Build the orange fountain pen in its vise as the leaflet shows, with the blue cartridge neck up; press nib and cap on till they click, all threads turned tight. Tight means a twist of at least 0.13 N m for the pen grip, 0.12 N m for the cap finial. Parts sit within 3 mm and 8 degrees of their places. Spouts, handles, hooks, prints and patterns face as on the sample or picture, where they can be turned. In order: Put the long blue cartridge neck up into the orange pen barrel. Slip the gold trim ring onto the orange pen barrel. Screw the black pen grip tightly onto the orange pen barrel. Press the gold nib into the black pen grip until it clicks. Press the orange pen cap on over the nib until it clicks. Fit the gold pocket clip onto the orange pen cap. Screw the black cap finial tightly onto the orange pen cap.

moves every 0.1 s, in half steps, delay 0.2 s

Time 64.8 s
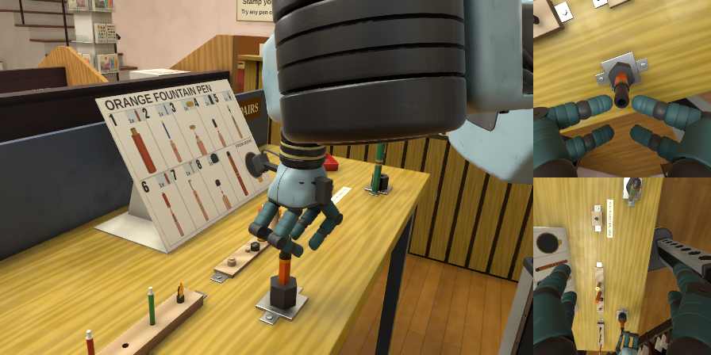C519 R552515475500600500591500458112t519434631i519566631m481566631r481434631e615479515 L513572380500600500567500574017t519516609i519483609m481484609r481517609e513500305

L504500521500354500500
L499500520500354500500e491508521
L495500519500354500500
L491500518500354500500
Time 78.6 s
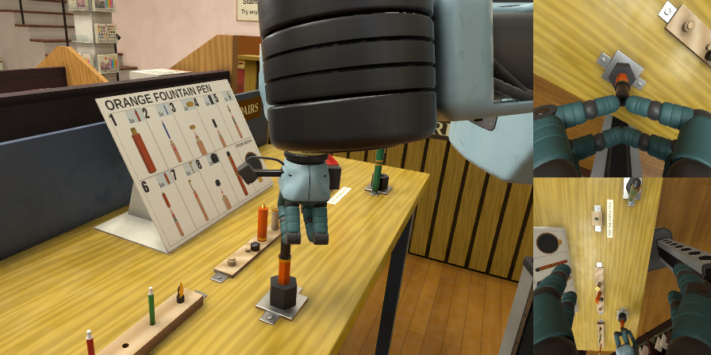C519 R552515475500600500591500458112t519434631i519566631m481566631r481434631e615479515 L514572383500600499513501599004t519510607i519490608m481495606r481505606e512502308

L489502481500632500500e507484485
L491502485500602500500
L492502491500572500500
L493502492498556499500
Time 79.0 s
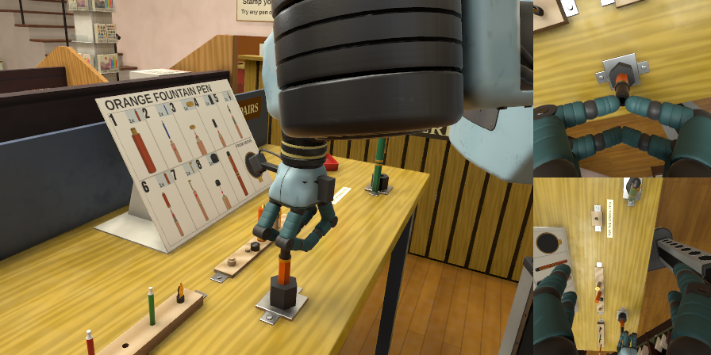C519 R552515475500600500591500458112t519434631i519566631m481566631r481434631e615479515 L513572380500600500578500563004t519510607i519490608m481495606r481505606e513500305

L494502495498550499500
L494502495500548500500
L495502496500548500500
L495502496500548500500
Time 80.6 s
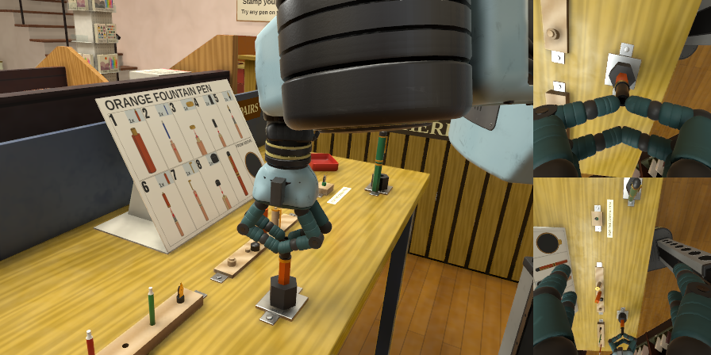C519 R552515475500600500591500458112t519434631i519566631m481566631r481434631e615479515 L508572379500600500594500467004t519510607i519490608m481495606r481505606e513499305

hold
hold
hold
hold
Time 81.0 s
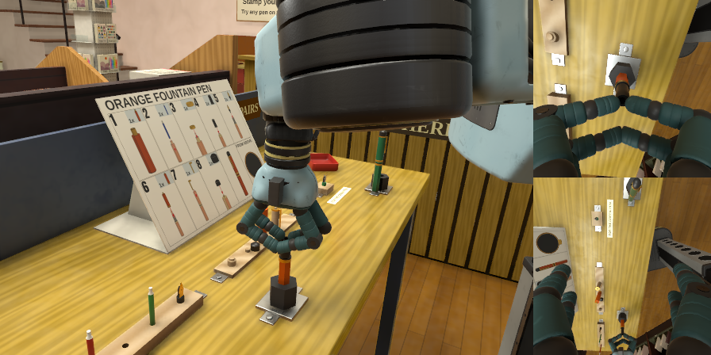C519 R552515475500600500591500458112t519434631i519566631m481566631r481434631e615479515 L508572379500600500594500466004t519510608i519490608m481495606r481505606e513499305

Lt500487490i500520485m500518485r500482485
Lt500492496i500518489m500512491r500487491
Lt500503512i500504510m500500512r500500512
Lt500523523i500472525m500469526r500531526
L504504498t500548522i500448522m500444522r500556522
Lt500549512i500449514r500553513
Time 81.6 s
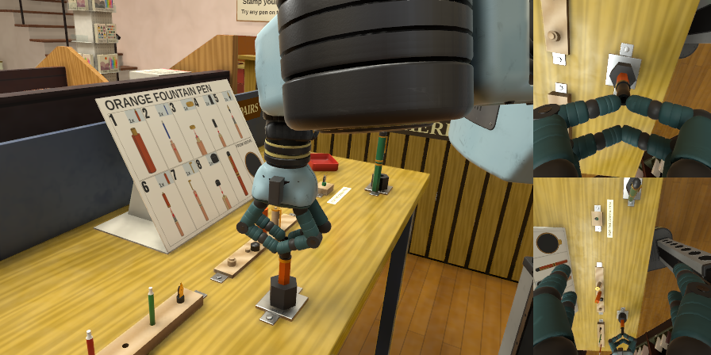C519 R552515475500600500591500458112t519434631i519566631m481566631r481434631e615479515 L508572379500600500594500467004t519511610i519491610m481494610r481505610e513499304

hold
Li500483498m500483498r500518498
Lt500505499i500490498m500490498r500510498
Li500494499
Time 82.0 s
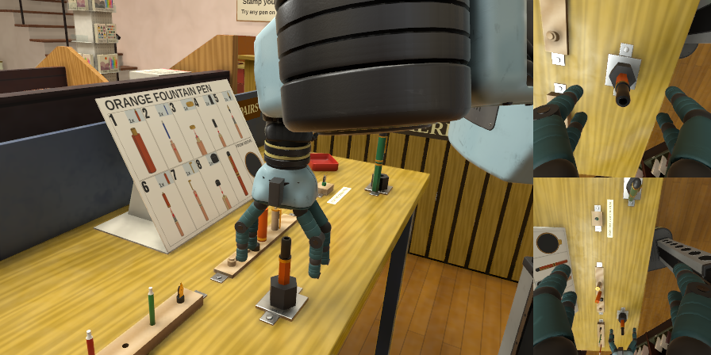C519 R552515475500600500591500458112t519434631i519566631m481566631r481434631e615479515 L508572379500600500594500467101t519561632i519444633m481444633r481556633e513499305

Lt500499500i500500499m500500499r500500499
L501494498t500488500i500511499m500511499r500489499
L501486498t500488500i500512500
L501474498t500489500i500512500m500511500r500489500
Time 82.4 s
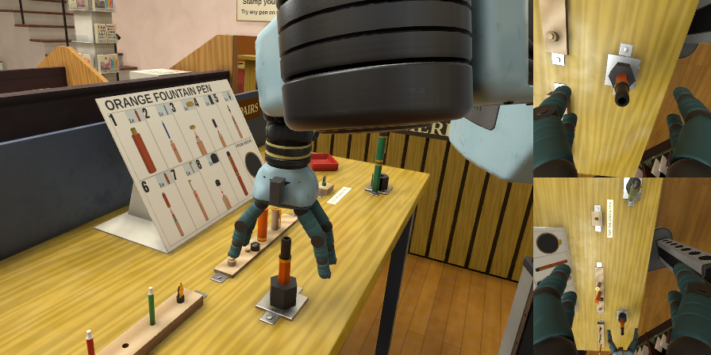C519 R552515475500600500591500458112t519434631i519566631m481566631r481434631e615479515 L508572379500600500594500467112t519564631i519436631m481436631r481564631e513499305

L501466498t500489500i500512500m500511500r500489500
L501462498t500488500i500512500m500512500r500488500
L501464498t500489500i500511500m500511500r500488500
L497470498t500489500i500511500m500511500r500489500
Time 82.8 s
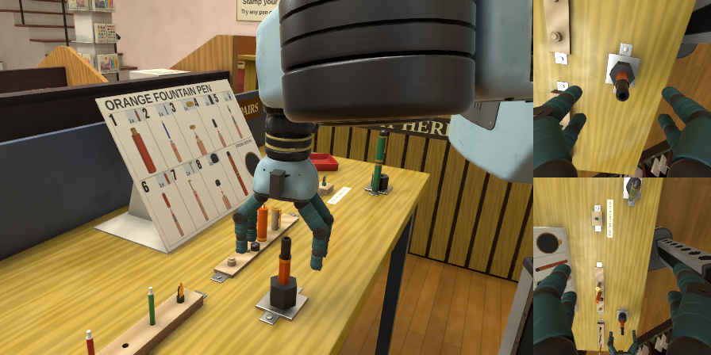C519 R552515475500600500591500458112t519434631i519566631m481566631r481434631e615479515 L508568379500600500594500467082t519549631i519450631m481450631r481550631e514497304

L490474497500502500500t500488500i500512500m500512500r500488500
L478482495t500488500i500512500m500512500r500488500
L468488492500504500500t500488500i500512500m500512500r500488500
L458496489500504500500t500488500i500512500m500512500r500488500
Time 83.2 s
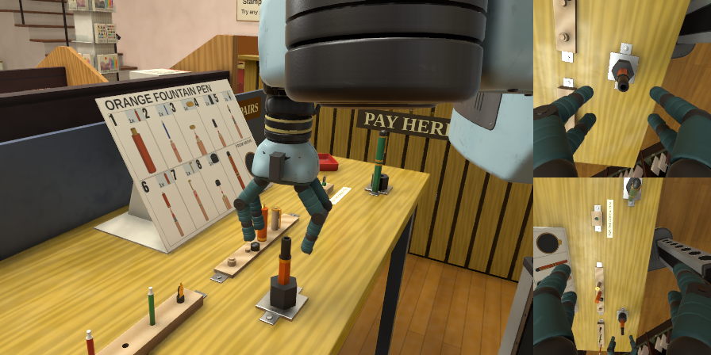C519 R552515475500600500591500458112t519434631i519566631m481566631r481434631e615479515 L507563379500600500594500466055t519535631i519463631m481463631r481537631e514495303

L448502489500504500500t500488500i500512500m500512500r500488500
L442508487500506500500t500494500i500511500m500512500r500488500
L439512487t500495500i500506500m500506500r500494500
L436516487500506503500t500498499i500502499m500502499r500498499
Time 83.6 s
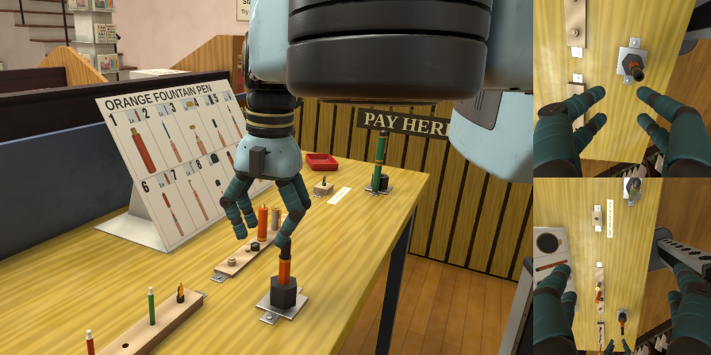C519 R552515475500600500591500458112t519434631i519566631m481566631r481434631e615479515 L501562377501600500593500464031t519522631i519475631m481475631r481525631e514495303

L438518488500506503500t500493498i500508497m500508497r500492497
L438522488500508503500t500499500i500502500m500502500r500498500
L440526488
L440528488500506500500e492508517
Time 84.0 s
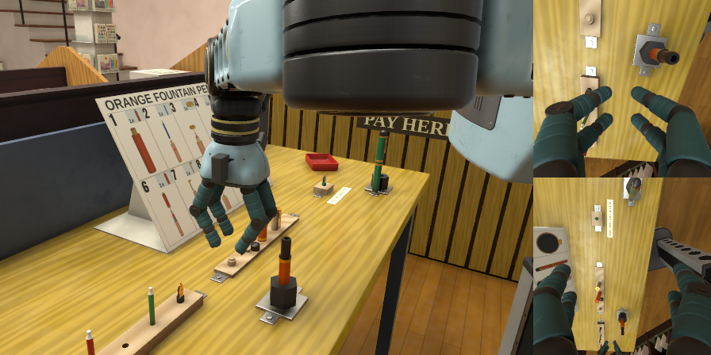C519 R552515475500600500591500458112t519434631i519566631m481566631r481434631e615479515 L489565375500600500592500461016t519515630i519483630m481483630r481517630e513497305

L440530488500506500500e491508518
L445536489500508503500
L449540490500506503500
L456542491500506503500
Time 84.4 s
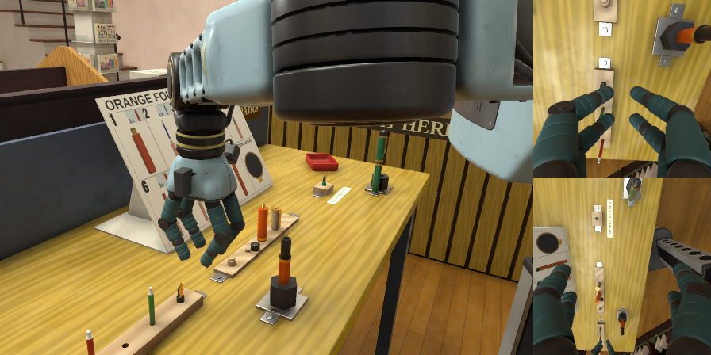C519 R552515475500600500591500458112t519434631i519566631m481566631r481434631e615479515 L478570374501600500591499457018t519517631i519483631m481483631r481517631e512499308

L465544492
L479546494502504501500
L490546497
L497544498
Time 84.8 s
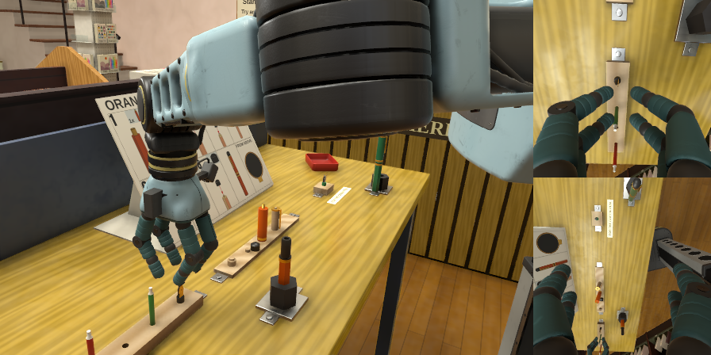C519 R552515475500600500591500458112t519434631i519566631m481566631r481434631e615479515 L472577373500600500589500455018t519517631i519483631m481483631r481517631e511502310

L500540497499502502500
L503536500
L503528500
L503518500
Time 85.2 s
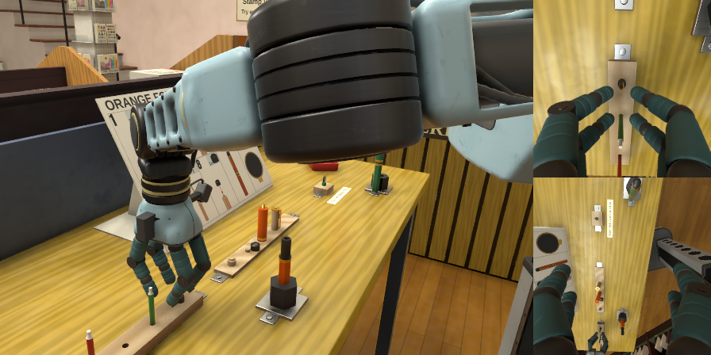C519 R552515475500600500591500458112t519434631i519566631m481566631r481434631e615479515 L470585372500600500589500454018t519517631i519483631m481483631r481517631e510506312

hold
hold
hold
L501500498t500497500i500503500m500503500r500497500
